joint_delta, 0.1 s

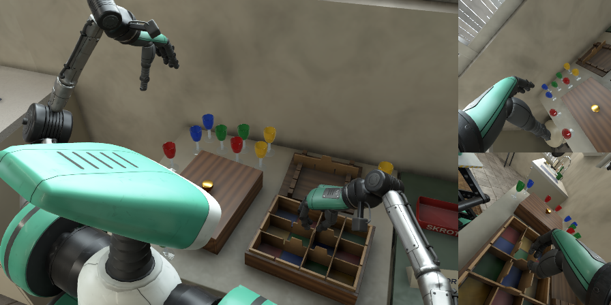R joints 108 65 -88 102 129 -71 -62, 503 -175 106, 0 10 -100, -8 99 10, 11, tips 14 33 124, 24 59 125, 6 59 125, -10 42 57, -22 41 52. L joints 119 50 -46 96 76 -116 36, 517 265 395, 0 1 -100, -100 0 0, 96, tips 15 12 123, 21 -106 124, 4 -106 125, -13 -107 122, -28 -104 102. Torso joints 151. Base. Camera -97 -338 880, 62 41 -66, 53 -85 -4

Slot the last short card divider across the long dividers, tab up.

R544509515517475520620507t500497500i500504500m500504500r500499505l501498506 L499500500500500501500500 B500500500
